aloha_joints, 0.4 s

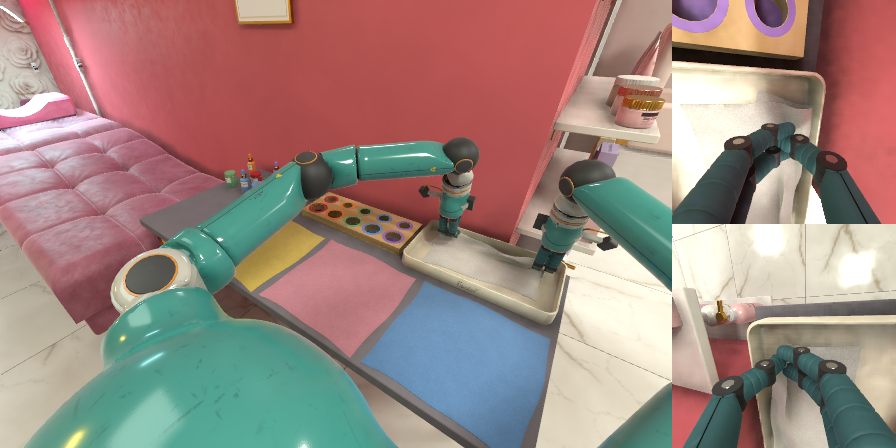R joints 124 61 -71 77 84 -86 -136, 696 -195 49, 30 1 -95, -95 0 -30, 0, tips 0 -7 146, 12 0 146, -12 5 148. L joints 134 35 -80 60 -94 84 55, 695 10 48, 30 0 -95, 95 0 30, 0, tips 0 -4 141, 12 4 145, -12 8 143. Torso joints 253. Base. Camera 15 -157 503, 65 52 -55, 61 -79 -2
[2.338, 0.613, -1.391, 1.049, -1.645, 1.474, 0.957, 0.00, 0.000, -0.004, 0.141, 0.012, 0.004, 0.145, -0.012, 0.008, 0.143, 2.169, 1.061, -1.243, 1.337, 1.466, -1.494, -2.368, 0.00, 0.000, -0.007, 0.146, 0.012, 0.000, 0.146, -0.012, 0.005, 0.148, 0.253, 0.000, 0.000, 0.000]

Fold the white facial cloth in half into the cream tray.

[2.311, 0.594, -1.403, 1.016, -1.669, 1.438, 0.941, 0.00, 0.000, 0.005, 0.146, 0.012, -0.005, 0.147, -0.012, -0.004, 0.147, 2.140, 1.035, -1.249, 1.296, 1.444, -1.459, -2.387, 0.00, 0.000, 0.003, 0.142, 0.012, -0.005, 0.144, -0.012, -0.005, 0.143, 0.253, 0.000, 0.000, 0.000]
